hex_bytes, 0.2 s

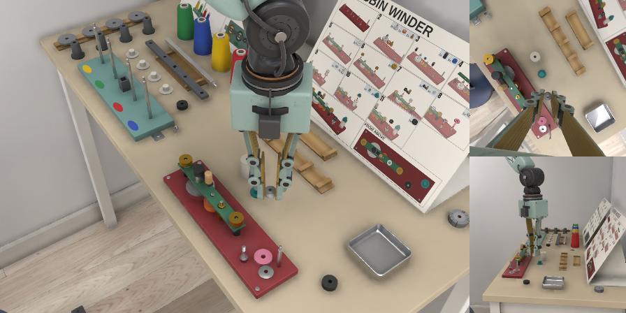R 56 694 617, 3 100 0, 99 -3 -11, 19. Camera 1602, -1 71 70, 100 1 0

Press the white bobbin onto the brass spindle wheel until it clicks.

7855EA7758008016E1F02
